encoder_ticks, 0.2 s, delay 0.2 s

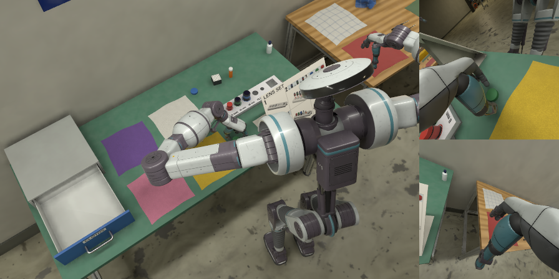R joints 70 107 -50 131 71 -53 47, 518 -502 282, 0 0 -100, 99 -15 0, 119, tips 21 -14 152, 30 130 154, 6 130 155. L joints 59 73 -61 126 98 -60 -68, 413 241 25, 0 0 -100, 29 96 0, 33, tips 21 -21 153, 22 -96 155, 9 -54 93. Torso joints 472. Base. Camera -620 606 1742, 52 -11 -85, -28 -96 -5
2842,3264,1484,3537,2854,1449,2583,119,21,-14,152,30,130,154,6,130,155,2720,2883,1348,3483,3166,1361,1275,33,21,-21,153,22,-96,155,9,-54,93,472,0,0,2048

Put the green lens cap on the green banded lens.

2842,3264,1484,3537,2854,1449,2583,119,21,-14,152,30,130,154,6,130,155,2716,2881,1346,3479,3162,1364,1273,33,21,-21,153,22,-96,155,9,-54,93,472,0,0,2048
